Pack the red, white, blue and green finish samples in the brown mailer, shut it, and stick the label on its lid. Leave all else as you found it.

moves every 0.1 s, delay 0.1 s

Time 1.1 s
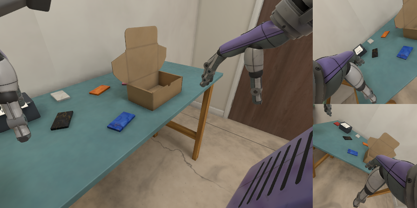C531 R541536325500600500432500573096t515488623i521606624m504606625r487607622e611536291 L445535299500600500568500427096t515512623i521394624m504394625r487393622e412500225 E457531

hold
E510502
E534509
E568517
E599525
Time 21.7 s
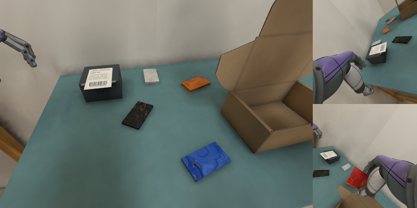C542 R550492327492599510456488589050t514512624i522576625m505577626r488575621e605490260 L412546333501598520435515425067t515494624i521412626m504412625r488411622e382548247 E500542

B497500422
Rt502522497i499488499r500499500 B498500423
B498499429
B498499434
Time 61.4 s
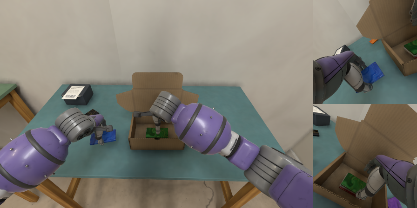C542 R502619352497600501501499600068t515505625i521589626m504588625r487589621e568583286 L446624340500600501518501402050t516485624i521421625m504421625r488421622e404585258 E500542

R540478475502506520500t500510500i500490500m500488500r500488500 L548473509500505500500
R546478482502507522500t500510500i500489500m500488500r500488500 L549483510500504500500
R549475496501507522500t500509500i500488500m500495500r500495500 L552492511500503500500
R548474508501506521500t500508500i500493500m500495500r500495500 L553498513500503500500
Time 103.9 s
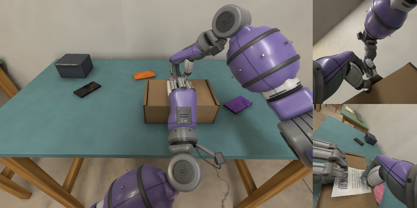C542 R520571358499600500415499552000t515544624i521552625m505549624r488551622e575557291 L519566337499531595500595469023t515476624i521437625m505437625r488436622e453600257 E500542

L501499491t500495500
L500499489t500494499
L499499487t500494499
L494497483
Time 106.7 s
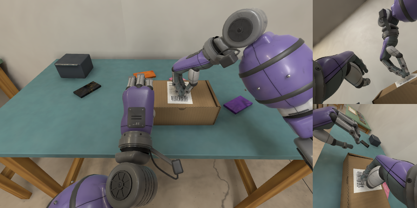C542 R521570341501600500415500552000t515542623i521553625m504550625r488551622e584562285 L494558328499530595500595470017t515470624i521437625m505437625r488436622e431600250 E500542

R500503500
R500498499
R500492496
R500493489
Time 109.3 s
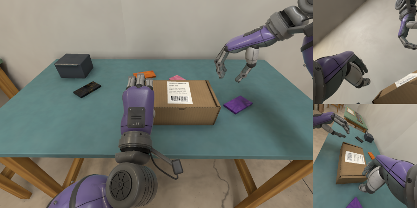C542 R556557346500600500415500552030t515524625i521569625m504569625r487570622e597553281 L494559328499531595500595469017t515470624i521437625m505437625r488436622e431600250 E500542

R500500500
hold
hold
hold
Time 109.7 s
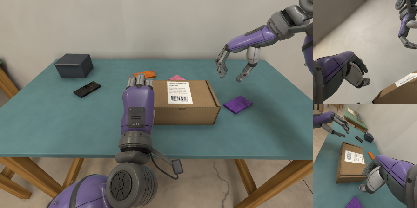C542 R556557346500600500415501552030t515524625i521569625m504569625r487570622e597552281 L494559328499531595500595469017t515470624i521437625m505437625r488436622e431600250 E500542

hold
hold
hold
hold
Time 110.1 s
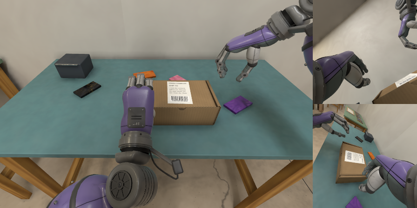C542 R556557346501600500415501552030t515524625i521569625m504569625r487570622e597552281 L494559328499531595500595469017t515470624i521437625m505437625r488436622e431600250 E500542

done
